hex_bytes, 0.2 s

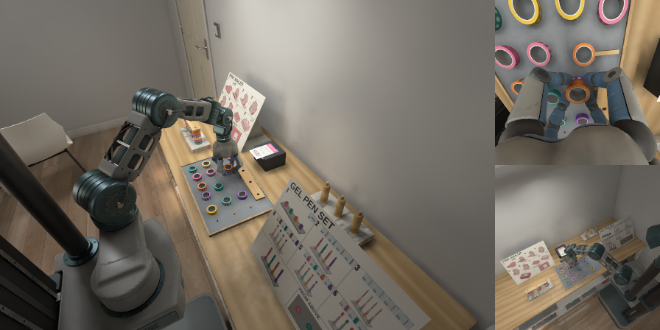R -122 701 830, 0 100 0, 91 0 -41, 36, tips 0 -27 157, 28 0 157, 0 28 157, -28 0 157. Base. Camera 757, -3 64 77, 100 5 0

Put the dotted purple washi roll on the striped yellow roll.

8F86EF750800800800DE2800800800800800800800800800800800800800800800
